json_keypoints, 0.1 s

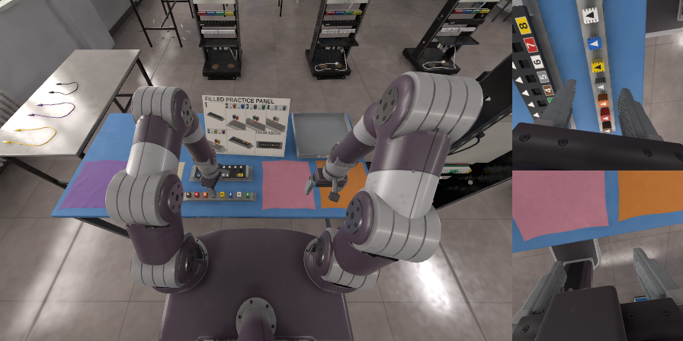R 318 -247 201, -1 0 -100, 0 -100 0, 94. L 379 172 114, 0 0 -100, -95 33 0, 57. Base. Camera 10 -1 852, 52 0 -85, 0 -100 0
{"right": {"points": [318.8, -246.9, 320.9, 317.7, -189.8, 201.0, 317.8, -303.8, 200.9]}, "left": {"points": [379.0, 171.6, 234.1, 342.9, 184.7, 114.0, 415.8, 159.6, 114.1]}, "base": [0.0, 0.0, 0.000]}

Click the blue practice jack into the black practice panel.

{"right": {"points": [319.3, -246.5, 320.8, 318.1, -189.7, 200.7, 318.2, -303.7, 200.9]}, "left": {"points": [380.0, 151.4, 223.3, 345.0, 159.6, 102.9, 417.5, 144.2, 103.6]}, "base": [-0.1, 0.0, 0.000]}
